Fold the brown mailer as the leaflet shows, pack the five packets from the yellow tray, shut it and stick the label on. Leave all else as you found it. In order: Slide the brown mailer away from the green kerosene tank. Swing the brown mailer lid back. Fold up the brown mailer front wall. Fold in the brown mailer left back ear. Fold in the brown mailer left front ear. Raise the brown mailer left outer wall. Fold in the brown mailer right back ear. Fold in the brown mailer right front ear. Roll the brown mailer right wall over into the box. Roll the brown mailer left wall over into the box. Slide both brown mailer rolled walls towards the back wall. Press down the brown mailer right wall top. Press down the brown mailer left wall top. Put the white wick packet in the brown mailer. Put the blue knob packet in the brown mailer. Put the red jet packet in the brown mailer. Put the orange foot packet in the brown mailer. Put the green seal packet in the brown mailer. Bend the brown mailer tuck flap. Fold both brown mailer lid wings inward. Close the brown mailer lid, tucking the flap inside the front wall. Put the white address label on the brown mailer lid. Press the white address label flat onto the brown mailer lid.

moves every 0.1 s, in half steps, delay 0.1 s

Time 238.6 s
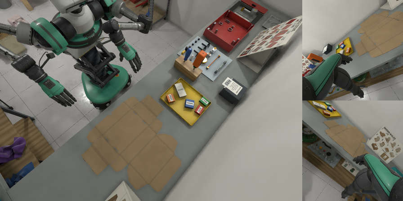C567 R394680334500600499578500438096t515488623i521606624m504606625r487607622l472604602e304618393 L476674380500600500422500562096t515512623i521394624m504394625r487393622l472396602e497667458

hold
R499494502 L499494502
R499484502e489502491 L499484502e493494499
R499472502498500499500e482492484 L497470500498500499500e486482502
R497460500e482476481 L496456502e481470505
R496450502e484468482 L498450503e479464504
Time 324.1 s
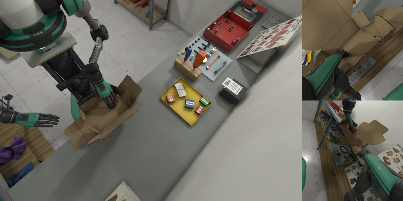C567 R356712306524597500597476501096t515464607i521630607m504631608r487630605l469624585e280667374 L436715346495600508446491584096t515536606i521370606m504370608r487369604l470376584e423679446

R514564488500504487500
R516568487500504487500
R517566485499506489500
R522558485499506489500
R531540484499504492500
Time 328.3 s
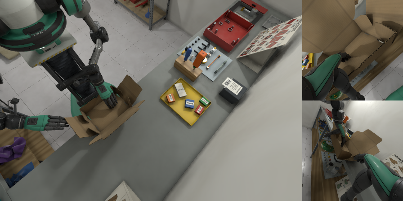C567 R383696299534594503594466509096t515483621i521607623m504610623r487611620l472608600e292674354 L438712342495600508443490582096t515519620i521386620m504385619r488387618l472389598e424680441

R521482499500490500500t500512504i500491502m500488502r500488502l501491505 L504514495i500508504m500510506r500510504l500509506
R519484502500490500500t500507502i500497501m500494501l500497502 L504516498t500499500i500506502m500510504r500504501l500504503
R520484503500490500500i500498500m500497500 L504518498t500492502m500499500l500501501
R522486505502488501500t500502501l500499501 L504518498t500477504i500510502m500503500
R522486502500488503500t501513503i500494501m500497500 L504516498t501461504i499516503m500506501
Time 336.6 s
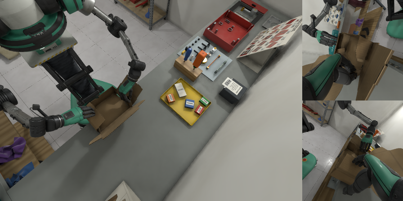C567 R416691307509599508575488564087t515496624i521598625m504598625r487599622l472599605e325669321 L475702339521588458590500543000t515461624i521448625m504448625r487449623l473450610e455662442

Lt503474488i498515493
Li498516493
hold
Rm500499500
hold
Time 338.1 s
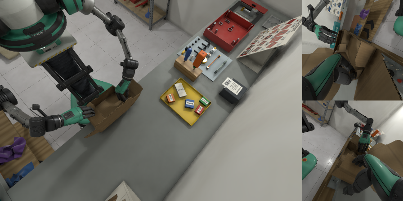C567 R416691307509599508575488564087t515496624i521598625m504598625r487599622l472599605e325669321 L471704341529588461581500559000t514460624i517448625m504448625r487449622l473451610e451665448

L494518501502488501500l500502499
hold
L502512501503496502500
Rm501500500
hold
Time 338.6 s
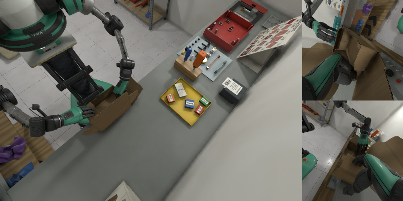C567 R415691307509599508575488564086t515496624i521598625m503598626r487599622l472599605e325669321 L469705340532587463576499564000t513461624i517448625m504449624r487450622l472451609e449667450

R504504501t500503500i500497500m501498499r500497500 Lt506474488m501505498l499501500
R513514503496494505500t500509500i500492500m501493499r500492500l500495502
R522524505494490508500t500513500i500488500m500488500r500488500l500492504
R521526506492490507500t500512500i500488500m500487500r500488500
R513524506493494505500t500512500i500488500m500488501r500488500l500492502
R508522503495498506500t500511500i500488500m500488500r500488500l500489501
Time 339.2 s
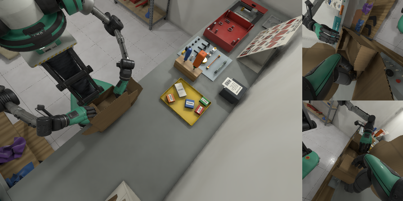C567 R419695308505600505572493569061t515509624i521585625m504587625r487586622l472591608e329668320 L469705341532587463576499564000t514461624i517448625m504448625r487450622l472451609e449667450

R503520500495500506500t500510500i500488500m500488500r500488500l500486500
R501518498492500507500t500509500i500489500m500488500r500493500l500488500
R501516498493500505500t500502500i500495500m500489500r500495500l500495500
R501516498496500505500t500502500i500499500m500499500r500497500l500495500
R503516500t500499500i500498500m500499499r500496500l500495500
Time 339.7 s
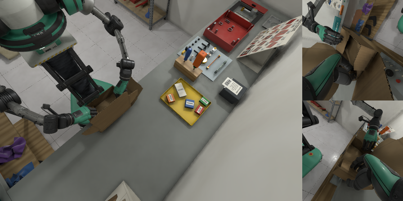C567 R419699309501600501571499570037t515522624i521573626m504575626r487573622l472575609e330668320 L469705341532587463576499564000t514461624i517448625m504448625r487450622l472451609e449667450

R503518500t500506499i500495499m500498499r500496500l500495500
R503518500
R501518498500498500500t500506499i500495499m500497500r500499500l500498500
R501518498t500504499i500496500m500498500r500499500l500497500
R501520498500496500500m500498500 Li502517492l499501500
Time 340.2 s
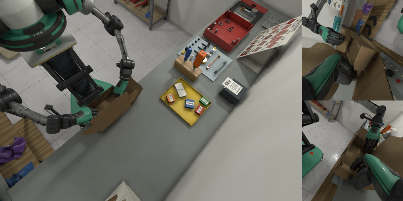C567 R420702309500600500571500571028t515527624i521569625m504572625r487568622l472570609e330669320 L469705341532587463576499564000t514461624i517448625m504448625r487450622l472451609e449667450

R501520496t500502500i500497500m500498500
R499516494500498500500t500503500i500497500m500498500r500499500l500498500
R495514493t500504500i500496500m500498500 Li500515493m500504498l499501499
R493514492i500495499l500498500
R495512493t500501500i500496499m500498500l500498500
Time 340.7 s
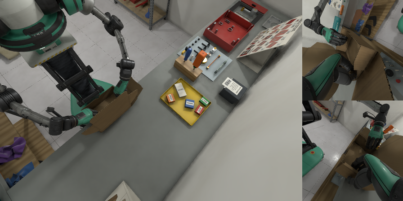C567 R419706308501600500569499572022t515530623i521567625m504569625r488567622l472566609e330669321 L469706341532587463576499565000t514461624i519448625m504449624r487450622l471451610e449667450

R497508495t500499500l501498500 Li502517492l500502500
R497506495499500502500t500498501i500497500 L504508501
Rt500493501i500503500m500502500r500504500l500508500
Ri500504500l500508500 Li498513494m500504499
R500504497m500502500 L504510501
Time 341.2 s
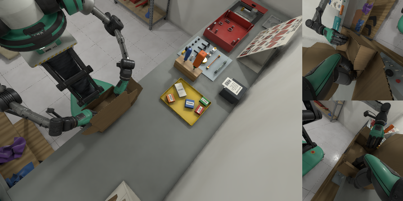C567 R419708308500600500569499572024t515529624i521568625m504568625r487567622l473565609e330669321 L469706341532587463576499565000t515461624i523449625m504449624r487450622l472451610e449667450

R506502492 L508508496
R513500490 L516508490
R517500485 L520508485
R515502484i501499500m500499500 L520506485i499515493l500501499
R514500486i501498500 L518506486
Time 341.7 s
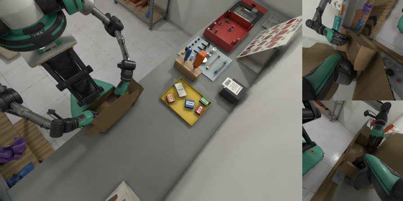C567 R421708306500600500569500572032t515525624i521571625m504571625r487570622l473572609e332668320 L471706339531588464576499565000t515460623i521448626m504448625r487450621l472451610e450667447

R513500487m500498500 L516506487
R509500492i500498500 L512506492i494512495m500503498l500501500
Ri500498500m500498500
R501502498i500498500m500498500 Li494513494l501501499
Ri499497500 Lt503476489i497517492m501505498r502506497l503502499
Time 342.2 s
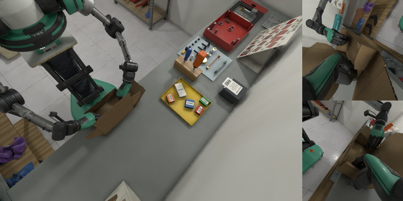C567 R423708303500600500569500572031t515524624i522570626m504570626r487570622l473572609e335667319 L473706336531588464576499565000t516459623i521447626m504448625r487450622l471451610e451666444

hold
Lt502482493i501514494m500504498r501505498l502501499
Lt501494498i503505498m500501499r500502499l500501500
Lt499500500i501499500m499499500r499499500l499499500
Rm500498499 Lt499501499i499498500m500498500r500498500l499498500
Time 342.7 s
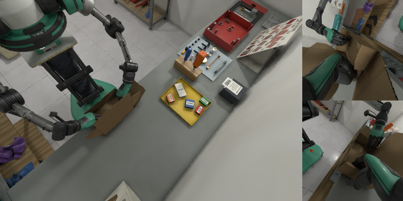C567 R423708303500600500569500572030t515524624i521570626m504570626r487570622l473572609e335667319 L473706336531588464576499565000t517460624i520447626m504448625r487450622l472451609e451666444

Lt500501499i500497500m500498500r500498500l500499499
Lt500501499i500497500m500497500r500498500l500497500
Lt500505500i500493500m500493500r500493500l500491501
Ri501499499 Lt499513501i500489500m500488500r501488500l501481501
Lt499518501i501485500m500486500r500485500l502477499
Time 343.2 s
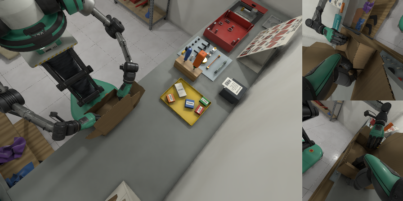C567 R423708303500600500569500572029t515524624i521569626m504569625r487570622l473572609e335667319 L474706337531588464576499565006t516463623i519442626m503443625r487446622l471446609e451666444

Lt499513501i501488500m500487500r501485500l501487499
Rm501500500 Lt500508500i501493500l501492499
Lt500504500
Ri500500501m500501501 Lt500503500l500498500
Lt500503501
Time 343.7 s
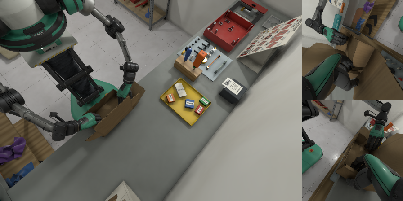C567 R423708303500600500569500572029t515524624i522568625m505569625r487570622l473572609e335667319 L474706336531588464576500565038t515479624i521427626m503427625r488427622l473425609e451666444

Lt501502501
Ri499500500
L499496502
L491474511
L484452520t500499500
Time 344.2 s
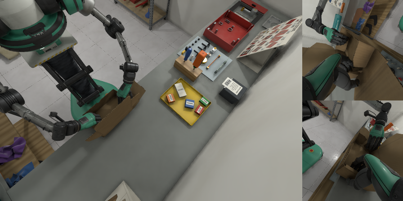C567 R423708303500600500569500572030t515524624i521569626m504570626r487570622l473572609e335667319 L474706337531588464576500565040t515482625i521427626m503426625r488426622l473424609e451666444

L479440527t500498500
Ri500500499 L478438531500498503500
L481444546501490511500
Rm500499499 L486454566503480522500
L493466586504470534500e480486576
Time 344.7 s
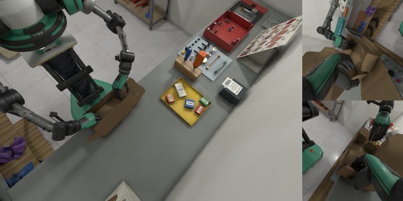C567 R423708303500600500569500572031t515524624i521570625m504570626r487570622l473572609e335667319 L469690346528590466573503569039t516480625i521427626m503426625r488426622l473424609e452662457

L497476597506464541500
Rt499500501i500500501 L498482603506462543500
L501484602506462543500
L505494601503460541500e432492573
Rt500501500m500499500 L511510596500460536500
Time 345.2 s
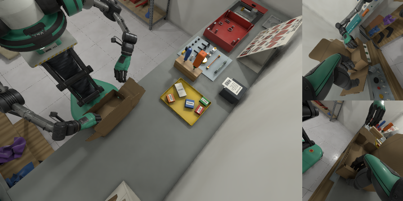C567 R423708303500600500569500572032t515523625i521570626m504570625r487570622l473572609e335667319 L467685370506596474546520587039t516480625i521427626m503426625r488426622l473424609e444658476

Ri501499499 L517524569497470523500
L511518531498486509500
Rt500502499 L505508507502496501500
Ri500499500
hold
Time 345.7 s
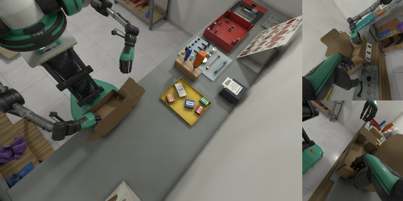C567 R423708303500600500569500572031t515523625i522570625m504570625r487570622l473572609e335667319 L469687384495596473523527594039t516480625i521427626m503426625r488426622l473424609e430659484

Rt501502499 L500500500
L504508508497496500500
R499498502i499499500 L516528525495486503500
R498498503 L525548535491476505500
L531560525489474504500
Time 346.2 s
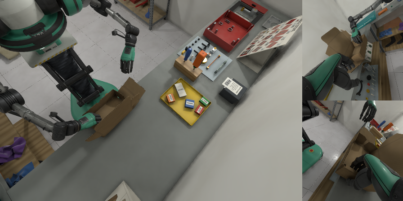C567 R423708303500600500569500572031t515523624i521570625m504570625r487570622l473572609e335667319 L470690386496596472518529594039t516480625i521427626m503426625r488426622l473424609e427660485

Rm500499500 L532558502492478501500
L525546471494486501500
Rt500503500 L520534452497492500500
L518530445498494499500
L514524453498494499500
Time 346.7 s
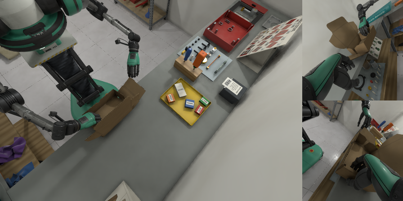C567 R423708303500600500569500572031t515524624i521570625m504570625r487570622l473572609e335667319 L477703384498594465502535593039t516480625i521427626m503426625r488426622l473424609e422666481

L508512473
R499500502i501499500 Lm501500501
L499500502
hold
Ri500498500
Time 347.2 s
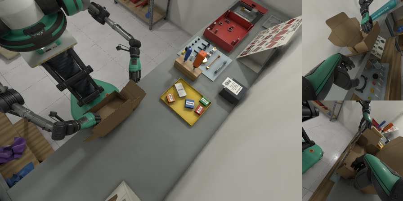C567 R423708303500600500569500572031t516524625i521570625m504569625r487570622l473572609e335667319 L480707378500593464500536593038t516480625i521427626m504427626r488426622l473424609e424668476

hold
R497500500t499503499
R496498502
hold
hold
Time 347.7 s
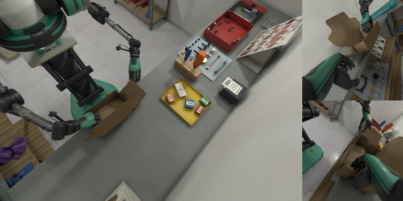C567 R422708304500600500569500572030t515524624i521570626m504569625r487570622l473572609e334667319 L480707378500593464500536593038t516480625i521427626m504427626r488426622l473424609e424668476

Rm500501500
Rt499501500i500497500m500498500r500498500l500498500 L500498497t499500500i500499500m500499500r500499500l500499500
R500500500t500507499i500495499r500493500l500494500 L498486486501504498500t499506500i500493500m500493500r500493500l500494500
R500502500t501515497i500490498m500496499l500494500 L494470472503510500500t500512500i500488500m500488500r500488500l500488500
R498504499t502523493i499488496m500495498 L491462473503508500500t500516500i500483500m500484500r500485500l500488500
R498504499t501516495i499490497 L488460486503506500500t500518499i500482499m500483499r500483500l500488498
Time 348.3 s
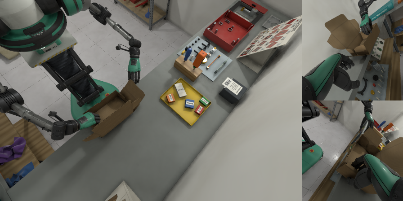C567 R422708304500600500569500572021t516530623i521566625m504567625r487564622l472566609e334667319 L479703374499594465504535594055t515488625i521418626m504418626r488417622l472415609e427668475

R498502499t500508498i500492498m500497499r500497500l500497500 L486462492500510500500t500514499i500487499m500487499r500486500l500491497
Rt500502500i500494499m500499500 L486466489500518500500i500493500l500492497
Rt499500500i500496499 L488472486500522500500
Rt500499501i500497500m500500501r500499500 L490472484500524500500
Ri500498500m500501501 L489474479502526501500m500499500
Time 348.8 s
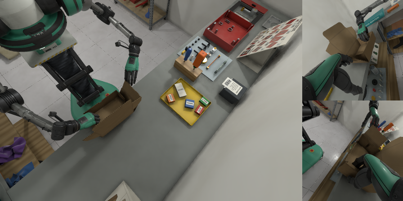C567 R422709303500600500569500572019t515530623i521565625m504565624r487562622l472563609e334667319 L475693370494594466519534592087t515504624i521402626m504403625r488401622l472402605e435665473

Rt500499501i500499500 L488476473503528500500
Rt500501500i500498500m500499500l500498500 L491478470504528498500
Rt500501500 L488476467504528498500
Rm500499500 L486480463505526497500
Rt500501500 L484486462505524497500
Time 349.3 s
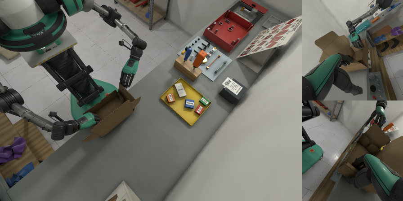C567 R422708303500600500569500572021t515528625i521564626m504564625r487562622l472561609e334667319 L472688362487595473542530586087t515505624i521403626m504402625r488401622l472402605e447663463

Rr500499500 L482490458505522497500
Rt500501500i500499500 L482492458505520497500
L484498459508520496500i501498499
L485504460509518495500
Rt500501499 L484510459509518492500
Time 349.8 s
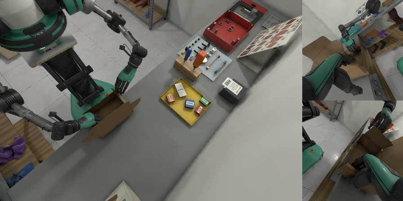C567 R422708303500600500569500572023t515526625i521564626m504564625r487561622l472561609e334667319 L467687352486597482558523578086t515505624i521406626m504402625r488401622l472402605e454662449

Rr500499500 L484512462509518492500i500494498
L489514466508516493500i500493498
L494516472506510492500i500492498
L496518476506506492500i499494499
L499518479506506492500i499496500
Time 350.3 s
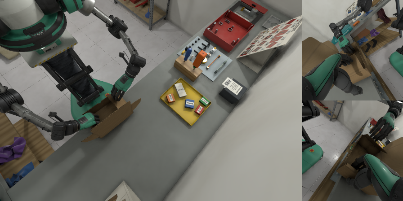C567 R422708303500600500569500572025t515525624i521564626m504564625r487560622l472561609e334667319 L465690345490599490568514572088t515505624i522400624m504402625r488401622l472402605e457661439

Rr500499500 L500512484i499499501
L501506493i500503501
Li500504501m499498501
hold
hold
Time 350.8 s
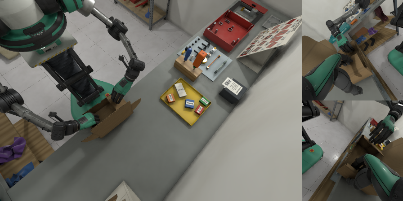C567 R422708303500600500569500572025t515525624i521564626m504564625r487560622l472561609e334667319 L465692342492599492570511570088t515505624i521401625m504403625r488401622l472402605e457661435

Li500501500m499498500
Lt500496500i500502500m499500500r500501500l500501501
L501508493502504497500t500491500i500508500m500506499r500506500l500506503
L501516483505510497500t500486500i500512500m500511500r500511500l500509504
L499520482507510495500t500486500i500512500m500512500r500511500l500508503
L496522489505506494500t500487500i500512500m500512500r500511500l500510501
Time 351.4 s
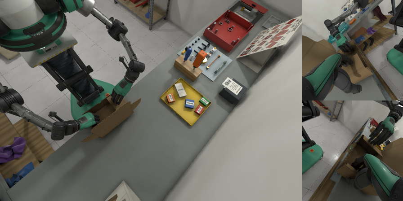C567 R422708303500600500569500572025t515525624i521564626m504564625r487560622l472561609e334667319 L465694341493600494573509568073t515496624i521409625m504407625r488407622l472407608e457661432

L495520496505502494500t500488500i500512500m500512500r500511500l500511500
L498518499505500494500t500489500i500512500m500512500r500512500
L500518500505500494500t500492500i500511500m500512500r500512500l500509499
Ri500500499 L500518500505500494500t500499500i500505500m500510500r500506500l500505500
L500516500t500499500i500505500m500505500r500505500l500505500
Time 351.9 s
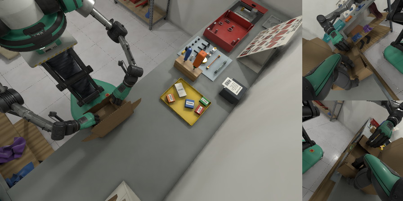C567 R422709303500600500569500572023t515526624i521565626m504564625r487560622l472561609e334667319 L464699339498600498575503566039t515478624i521426626m504423625r488425622l473423609e457661430

L500516500i500502500m500500499r500504500l500504500
Ri500499500 L500516500t500495499i500503499m500500499l500504500
L498518499
L498518499503502500500
L500518500t500497499i500502500m500502500r500502500l500502500
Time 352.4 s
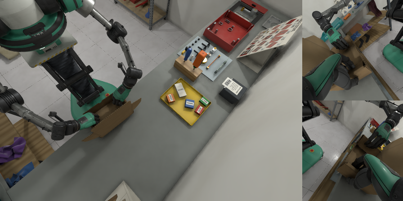C567 R422709303500600500569500572023t515527624i521565625m504564625r487560622l472561609e334667319 L464702339500600499575501566031t515475624i521431625m504427624r488432622l473430609e456661429

L503518500500504500500t500497500
L503520500500504500500r500502499
L503516502500504500500t500497500i500503500l500501500
L505514504t500496500i500504500m500501501l500501500
L506514505t500495499i500505499m500502500l500502500
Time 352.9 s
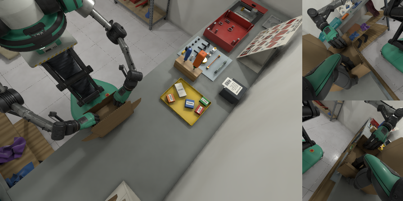C567 R422709303500600500569500572023t515527624i521565625m504564625r487560622l472561609e334667319 L464706339500600500577500563028t515473624i521432625m504429624r488434621l473431609e456661428

Rr500498499 L505512507t500494499i500505499m500503500l500502500
L505508507t500494498i500506499m500504499l500502500
Lt501496500i500504500l500502500
L503506502t501500500i500504500m500501500
Lt500502501i500503500m500499501r500499500
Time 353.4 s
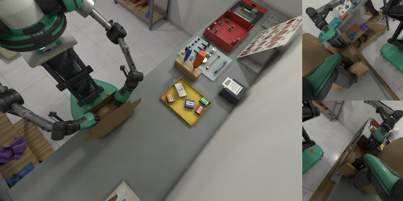C567 R422709303500600500569500572023t515527624i521565625m504564625r487560622l472561609e334667319 L465708339500600500577500563021t515468623i521433625m504432624r488434621l473435609e456662428

Li500505499
L502504504t501491497i500510497m500503499r500501500
Lt501487496r500501500
Ri500498500r500499500 L503502505500500500500t501485495i500511497m500505498l500502500
Lt501485495i499512497m500504499r500501500
L502502504499500502500t501485495
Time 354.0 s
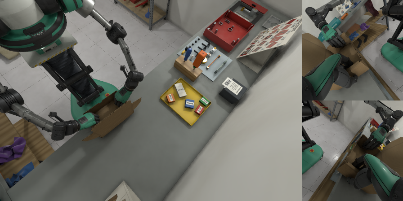C567 R422709303500600500569500572022t515527624i521565626m504564625r487560622l472561609e334667319 L465708340500600500578501563019t516468623i521434625m504433624r488434621l473435609e456662428

L502502504t501484495i499513497m500504499r500502500
L502502504499500502500t502482494i500514496m500505499
L502500504498500503500t502481494i500515496
Lt502480492i500517495m500507498r500503499l500501500
L502500504499500502500t502479492
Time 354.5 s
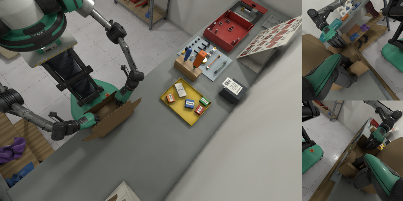C567 R422709303500600500569500572022t515528624i521565626m504564625r487561622l472561609e334667319 L465708340497600498577504563017t515466623i521434625m504434625r488435621l473437609e455662429

L502500504499500502500t502478491i499518494m500507497
L500500503498500503500t503477491m500507498l500501500
Lt503477490i499518494r500502500
L500500500498500503500t503476490i500519494m500507498r500502500l500501500
L500498500498500503500t503475489m500507497r500502500l500502500
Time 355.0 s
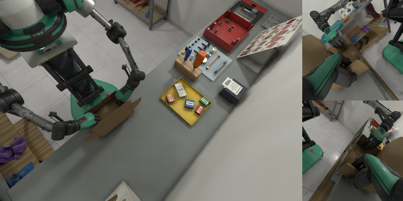C567 R422709303500600500569500572022t515528624i521564626m504564625r487561622l472561609e334667319 L465708341495600496577506563012t515464622i520437625m504437624r488437621l473438609e455662430

L500498500498500503500t503475489i500519494m500507498r500502500
L500498500496500505500t503474488i499519493m501507498r500502500l500502500
L500498500496500505500i499519492m501506498r500502499l500502500
L500498500496500505500t503474488i499520492m501507498r500503499l500503500
L500498500496500505500t504473487i500521491m500508497l500502500
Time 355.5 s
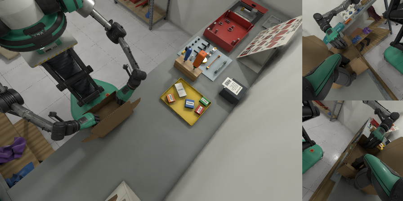C567 R422709303500600500569500572024t515526624i521564626m504564625r487560622l472561609e334667319 L466708341492599494577511563004t515460622i520441625m504441624r488440621l472440609e455663430

L500498500495500503500t504471486i501522491l501502499
L502498501495500503500
hold
hold
hold
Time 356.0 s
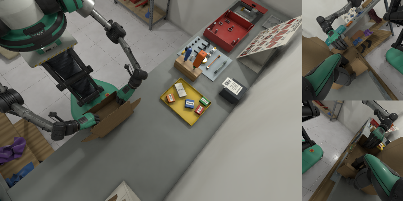C567 R422709303500600500569500572024t515525624i521564626m504564625r487560622l472561609e334667319 L466708341488599490577515562003t514460622i516442625m504441624r488441620l472441609e454663431

hold
hold
L498496499
Lt506471485i503523490m501508496l500502500
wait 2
L498502499507498491500i497520491m500508496l500503499
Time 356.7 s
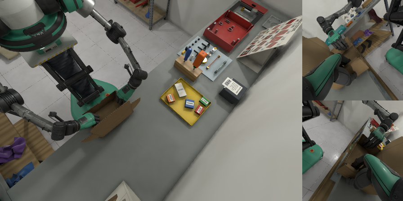C567 R422709303500600500569500572024t515525624i521564626m504564625r487560622l472561609e334667319 L466708340488599490577515562003t517460623i523442626m505442624r488441620l472441609e454663431

L497506498516500480500
L495506496519500476500
L494506495517500478500i503522489r500501500
L495508496518498481500
L497510498516498482500
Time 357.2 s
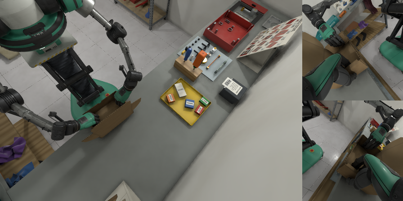C567 R422709303500600500569500572024t515525624i521564626m504564625r487560622l472561609e334667319 L465708340505600503577494563003t515461623i519443625m504442623r488442620l472444608e456661429

L496514499515500484500i500520491r500502500l501500500
L496516502512500484500
L496518502512500484500
L497522500515500484500t503469483m500505498r500502500
L499524502517500485500
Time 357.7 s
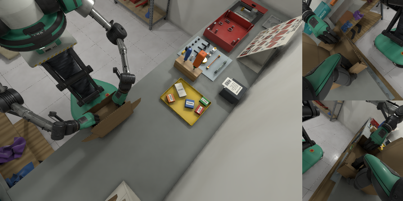C567 R422708304500600500569500572024t515525624i521564626m504564625r487560622l472561609e334667319 L465709340520597515575475562004t515462623i518444624m504444622r488443620l473444608e457660425

L500526503514500486500t505467482i502517493r500502499
L502524504510500490500
hold
L503520505500500503500
L505518507495500509500
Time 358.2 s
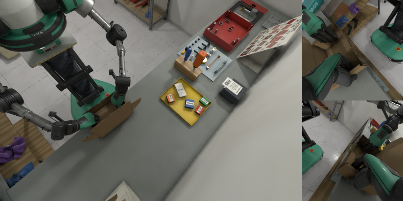C567 R422708304500600500569500572024t515525624i521564626m504564625r487560622l472561609e334667319 L465709339526594520573467560005t516464623i518445623m504444622r487445620l473444608e457659422

L505516507493500512500
L505514507494500511500
L503514505497500508500
hold
hold
